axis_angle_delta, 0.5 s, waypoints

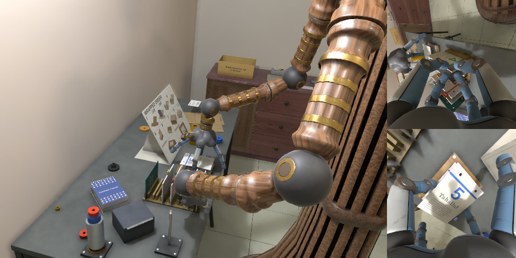R 497 -197 56, 12 -2 -99, 0 -100 2, 101, tips 0 -60 179, 129 0 170, 0 60 179, -129 0 170. L 429 97 107, 0 -74 -67, -71 47 -52, 25, tips 0 22 178, 22 0 179, 0 -22 179, -22 0 179. Base. Camera 263 1052 878, 19 -87 -46, -97 -25 7

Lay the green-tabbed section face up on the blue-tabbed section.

right position: 0.0 0.1 -2.0; rotation: 0.50 -0.79 0.35 0.1; gripper: 8.6; thumb: 0.0 0.4 -0.1; index: 0.0 0.0 0.0; middle: 0.0 -0.5 -0.1; ring: 0.0 0.0 0.0
left position: 0.0 -0.9 -0.8; rotation: 0.54 0.29 0.79 0.2; gripper: 0.8; thumb: 0.0 -0.8 0.1; index: -1.0 0.0 0.0; middle: 0.1 1.0 0.0; ring: 1.0 0.0 0.0
base: -0.1 0.0 0.0
